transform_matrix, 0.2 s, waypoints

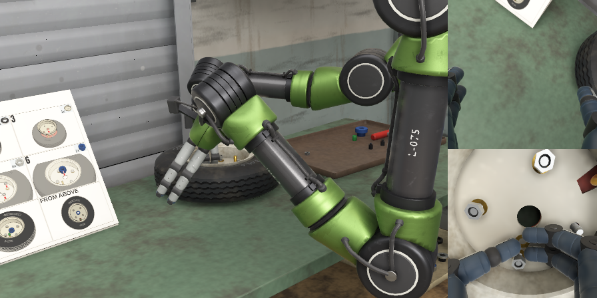R 741 51 43, 0 0 -100, -87 49 0, 2, tips 0 -10 128, 12 9 131, -12 8 131. L 499 298 152, 58 10 -81, 43 -88 20, 126, tips 0 75 146, 12 -74 146, -12 -74 146. Base. Camera -339 933 505, 72 -63 -29, -67 -75 -4
right matrix: -0.491 -0.871 0.000 0.741 -0.871 0.491 -0.002 0.051 0.002 -0.001 -1.000 0.043; gripper: 0.002; thumb: 0.000 -0.010 0.128; index: 0.012 0.009 0.131; middle: -0.012 0.008 0.131
left matrix: 0.693 0.433 0.576 0.499 0.468 -0.879 0.097 0.298 0.548 0.202 -0.811 0.152; gripper: 0.126; thumb: 0.000 0.075 0.146; index: 0.012 -0.074 0.146; middle: -0.012 -0.074 0.146
base: 0.000 0.000 0.000

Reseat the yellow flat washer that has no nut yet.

right matrix: -0.491 -0.871 -0.004 0.738 -0.871 0.491 -0.001 0.052 0.003 0.003 -1.000 0.040; gripper: 0.000; index: 0.012 0.008 0.130; middle: -0.012 0.008 0.130
left thumb: 0.000 0.074 0.146; middle: -0.012 -0.073 0.147
